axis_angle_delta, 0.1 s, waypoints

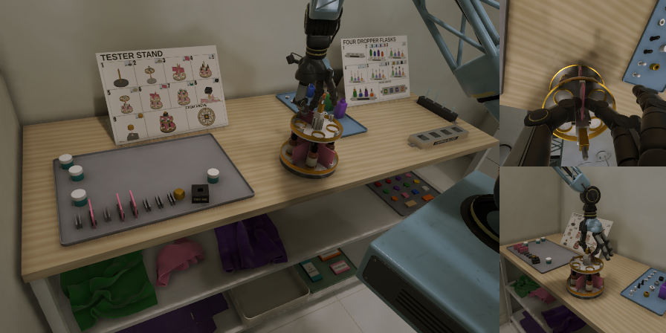R 690 -200 188, -1 -11 -99, 9 -99 11, 0, tips 0 -13 176, 30 95 176, 0 10 178, -30 102 174. Camera 40 601 684, 60 -53 -60, -60 -79 10

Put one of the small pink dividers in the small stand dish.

position: 0.0 0.0 0.0; rotation: -0.45 0.89 0.01 0.7; gripper: 0.0; thumb: 0.0 -0.1 0.0; index: 0.0 0.2 -0.1; middle: 0.0 0.0 0.0; ring: 0.0 0.0 0.0
